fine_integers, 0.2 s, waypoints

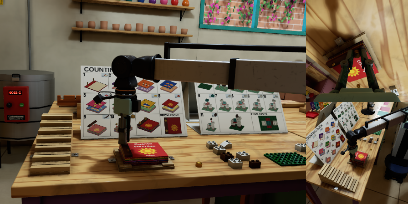R 739 -486 920, 0 0 -100, -45 -89 0, 19. Camera 870 413 1202, -23 -96 -17, -97 23 5
73917,-48647,91963,30560,-7254,-73,1853

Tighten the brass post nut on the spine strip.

73917,-48646,91966,30567,-7228,-72,3387
